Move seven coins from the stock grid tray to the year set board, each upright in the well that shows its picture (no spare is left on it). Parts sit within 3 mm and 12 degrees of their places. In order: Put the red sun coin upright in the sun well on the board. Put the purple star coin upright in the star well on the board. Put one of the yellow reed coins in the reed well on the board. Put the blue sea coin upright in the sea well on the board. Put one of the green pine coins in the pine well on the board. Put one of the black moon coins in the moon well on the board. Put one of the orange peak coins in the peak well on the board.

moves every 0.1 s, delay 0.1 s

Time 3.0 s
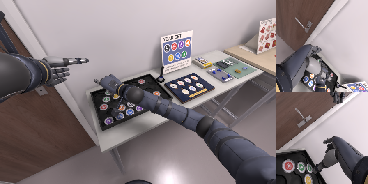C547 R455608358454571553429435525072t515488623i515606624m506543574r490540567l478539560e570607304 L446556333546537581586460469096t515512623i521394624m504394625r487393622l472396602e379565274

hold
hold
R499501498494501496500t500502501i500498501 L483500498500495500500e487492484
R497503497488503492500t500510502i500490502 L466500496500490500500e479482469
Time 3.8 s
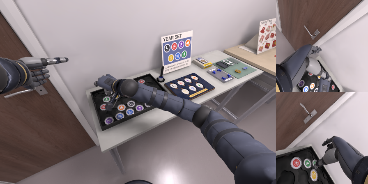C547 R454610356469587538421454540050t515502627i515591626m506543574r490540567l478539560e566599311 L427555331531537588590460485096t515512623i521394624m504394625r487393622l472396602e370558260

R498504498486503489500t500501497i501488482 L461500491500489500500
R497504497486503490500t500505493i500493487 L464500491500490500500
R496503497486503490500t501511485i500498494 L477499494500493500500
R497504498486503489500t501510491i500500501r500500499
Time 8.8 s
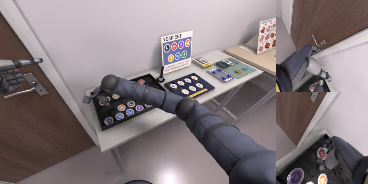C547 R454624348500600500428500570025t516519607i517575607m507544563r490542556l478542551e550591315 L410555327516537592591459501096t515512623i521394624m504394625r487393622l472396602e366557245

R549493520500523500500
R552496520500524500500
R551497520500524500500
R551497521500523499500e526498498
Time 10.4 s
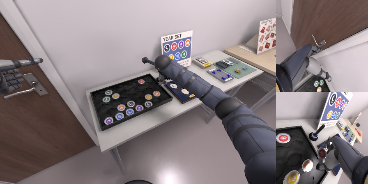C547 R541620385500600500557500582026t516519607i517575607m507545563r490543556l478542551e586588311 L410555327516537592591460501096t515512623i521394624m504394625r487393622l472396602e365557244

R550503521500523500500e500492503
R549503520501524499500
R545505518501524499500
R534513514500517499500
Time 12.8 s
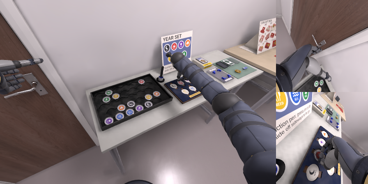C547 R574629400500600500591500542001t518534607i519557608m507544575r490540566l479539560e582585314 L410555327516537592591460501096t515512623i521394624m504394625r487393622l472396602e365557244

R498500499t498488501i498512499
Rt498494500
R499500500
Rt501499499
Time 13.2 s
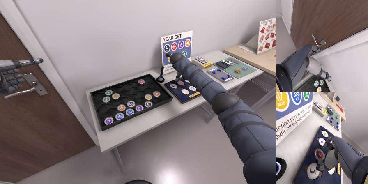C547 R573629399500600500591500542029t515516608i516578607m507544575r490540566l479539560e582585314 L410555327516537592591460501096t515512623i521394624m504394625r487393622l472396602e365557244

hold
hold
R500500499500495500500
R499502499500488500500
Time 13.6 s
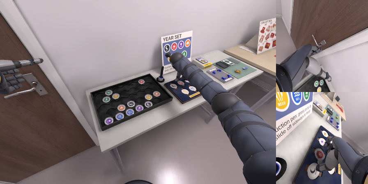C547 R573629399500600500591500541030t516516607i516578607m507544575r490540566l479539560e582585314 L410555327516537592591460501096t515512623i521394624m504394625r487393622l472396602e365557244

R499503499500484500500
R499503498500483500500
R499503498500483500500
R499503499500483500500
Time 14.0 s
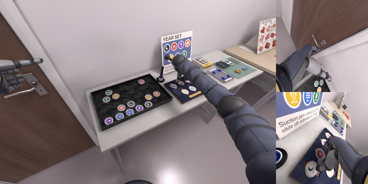C547 R572630399500600500580500560030t516516607i516578607m507544575r490540566l479539560e588588311 L410555327516537592591460501096t515512623i521394624m504394625r487393622l472396602e365557244

R499505499500488500500
R499506499
R500507500
R501506501
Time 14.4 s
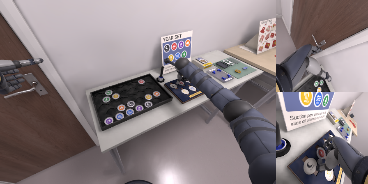C547 R572632399500600500568500573030t516516607i516578607m507544575r490540566l479539560e592589308 L410555327516537592591460501096t515512623i521394624m504394625r487393622l472396602e365557244

R502504501
R503501502
R503500503
R503500503
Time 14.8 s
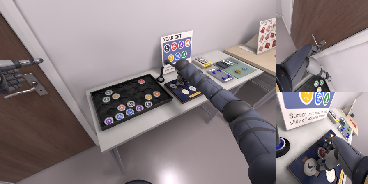C547 R573634399500600500569500573030t516516607i516578607m507544575r490540566l479539560e592590308 L410555327516537592591460501096t515512623i521394624m504394625r487393622l472396602e365557244

hold
R500502500
R500502500
hold
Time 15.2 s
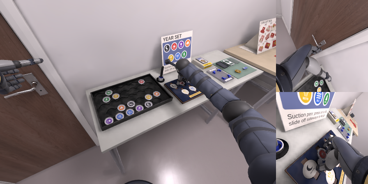C547 R574634400500600500569500573030t516516607i516578607m507544575r490540566l479539560e592589308 L410555327516537592591460501096t515512623i521394624m504394625r487393622l472396602e365557244

hold
Rt500502499i500499500
Rt500505499i500495500
hold
Rt501505500i501495500
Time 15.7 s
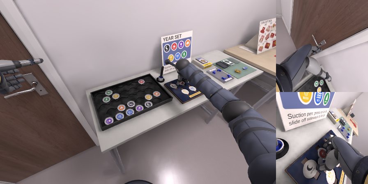C547 R574634400500600500569500573027t516518606i516576607m507544575r490540566l479539560e592590308 L410555327516537592591460501096t515512623i521394624m504394625r487393622l472396602e365557244

Rt500499500i500499500
Rt500502499i500497499m500500498r500501499l500501499
Rt500505499i501494498m500500497r500500497l501500497
Rt500506499m500500497l501500497
Ri501493498m500500497r500500497l501500497
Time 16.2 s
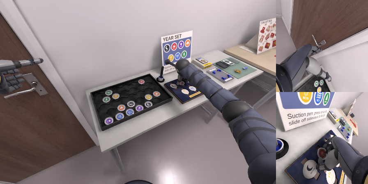C547 R574634400500600500569500573026t516519606i516575607m507544572r490540564l479539558e592590308 L410555327516537592591460501096t515512623i521394624m504394625r487393622l472396602e365557244

Rm500500497r500500497l501500497
Rm500500497r500500497
Rm500500497r500501497l500500498
hold
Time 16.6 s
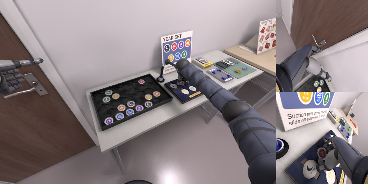C547 R574634400500600500569500573026t516519607i516575607m507544568r490540560l480539555e591590308 L410555327516537592591460501096t515512623i521394624m504394625r487393622l472396602e365557244

R500498500m500500497r500501497l500501498
R500496500
R500495500500504500500m500500497r500501498l500501498
R500496500500511500500
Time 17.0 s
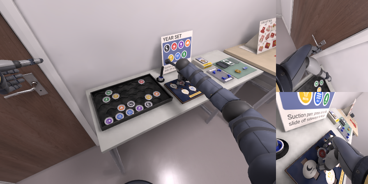C547 R574634400500600500569500572026t516519607i516575607m507544565r490541557l479540552e591589308 L410555327516537591591460501096t515512623i521394624m504394625r487393622l472396602e365557244

R500498500500515500500
R500498500500515500500m500501499r500501499l500501499
R500498500500515500500
R500498500500515500500
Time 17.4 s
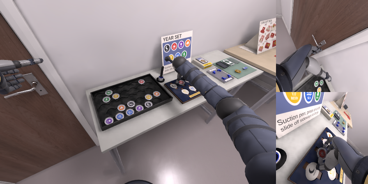C547 R574633400500600500583500556026t516519607i516575607m507545563r490542556l478541551e587588311 L410555327516537591591460501096t515512623i521394624m504394625r487393622l472396602e365557244

R500499500500510500500
R500499501500504500500
hold
hold
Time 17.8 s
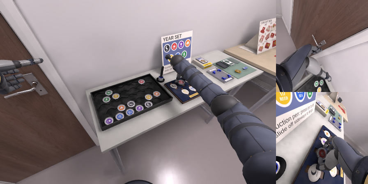C547 R574632400500600500589500545026t516519607i516575607m507545563r490542556l478541551e582587313 L410555327516537592591460501096t515512623i521394624m504394625r487393622l472396602e365557244

R501502500500502499500
R501504500500504499500
R500505500
R500504500
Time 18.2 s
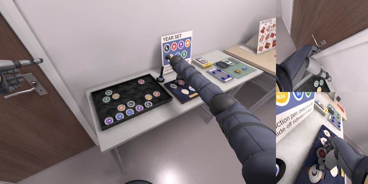C547 R574633400500600500591500542026t516519607i516575607m507545563r490542556l478541551e580587314 L410555327516537592591460501096t515512623i521394624m504394625r487393622l472396602e365557244

R501503500
hold
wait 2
Rt500503499i500497499
Rt501500500i500499500
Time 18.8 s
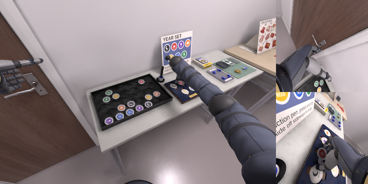C547 R574634401500600500591500542026t516519607i516575607m507545563r490542556l478541551e580588314 L410555327516537592591460501096t515512623i521394624m504394625r487393622l472396602e365557244

Rt499498500i500502500
Rt499497501i500503500
hold
Rt500498501
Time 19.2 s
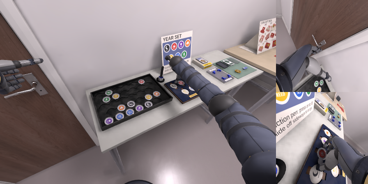C547 R574634401500600500591500542029t516517607i516577607m507545563r490542556l478541551e580588314 L410555327516537592591460501096t515512623i521394624m504394625r487393622l472396602e365557244

hold
Rt500498501
R500499500
R500495500e504495501
R497484498
R494469495t500500499m500499504r500500503l500500502
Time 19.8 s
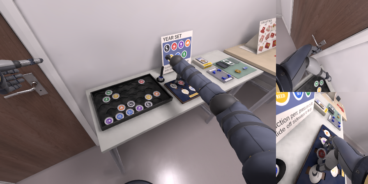C547 R574632400501600500591500542031t516515608i516578607m507545563r490542556l478541551e581586314 L410555327516537591591460501096t515512623i521394624m504394625r487393622l472396602e365557244

R483467488500498501500m500500506r500499503l500499503
R469478478500495501500m500500506r500498507l501498506
R460490471500493500500m500500506r500500504l500499504
R457496469499492500500m500499505r500500504l500500503
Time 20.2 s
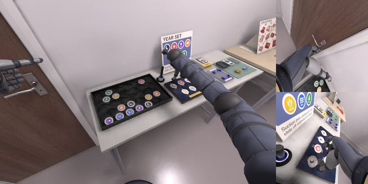C547 R564621393500600501589500546031t516515607i516578607m507544569r490541561l479539556e584585314 L410555327516537592591460501096t515512623i521394624m504394625r487393622l472396602e365557245

R456498468499492500500l500500502
R455498468499493500500r500500502e493509498
R454499468499493500500m500500501r500500502l501500502e493502501
R454499469500492500500e497488506
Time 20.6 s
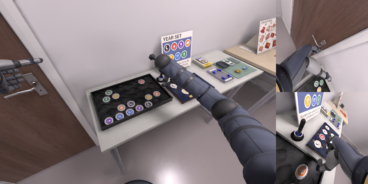C547 R545620379500600500583500556030t516515607i516578607m507544574r490541564l478539558e583591311 L410555327516537592591460501096t515512623i521394624m504394625r487393622l472396602e365557245

R455500469500492501500r500499501e499476511
R457502468499493501500e494474513
R457503468499493500500e487477513
R456503468499493500500l500499500e481481512
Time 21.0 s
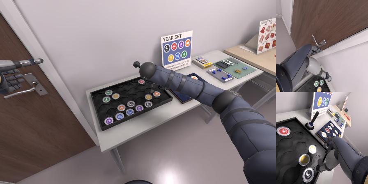C547 R526620365500600501576499565030t516515607i516578607m507544574r490540566l479540559e581583315 L410555327516537592591460501096t515512623i521394624m504394625r487393622l472396602e365557244

R455503468499492501500e476484511
R455504468499492501500e473489509
R462511473499493500500e474492507
R474522481499496500500e479493505
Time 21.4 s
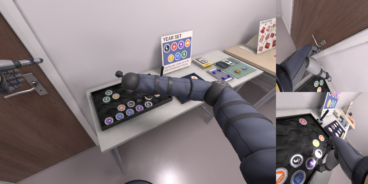C547 R508622351500600500568500573030t516515607i516578607m507544574r490540566l479539559e571576320 L410555327516537592591460501096t515512623i521394624m504394625r487393622l472396602e365557244

R486523490e488494503
R495514496e494494502
hold
hold
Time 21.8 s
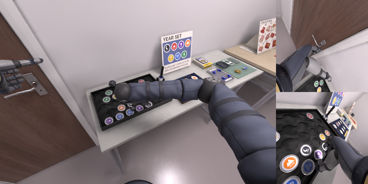C547 R502630347500600500566500575030t516515607i516578607m507544574r490540566l479539559e565574321 L410555327516537592591460501096t515512623i521394624m504394625r487393622l472396602e365557244

R500500500
hold
hold
R501508500e499496501
R501515500e498496501
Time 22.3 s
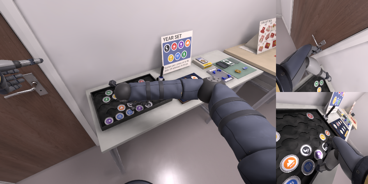C547 R502630347500600500566500575030t516515607i516578607m507544574r490540566l479539559e565573321 L410555327516537591591460501096t515512623i521394624m504394625r487393622l472396602e365557244

R500515500e499500500
R500512499e499504499
R500509500e500504499
R500506500e500501500
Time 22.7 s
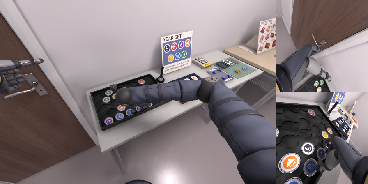C547 R502637347500600500566500575030t516515607i516578607m507544574r490540566l479539559e564573321 L410555327516537592591460501096t515512623i521394624m504394625r487393622l472396602e365557244

hold
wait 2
Rt501505499i500495500
hold
Ri500498500
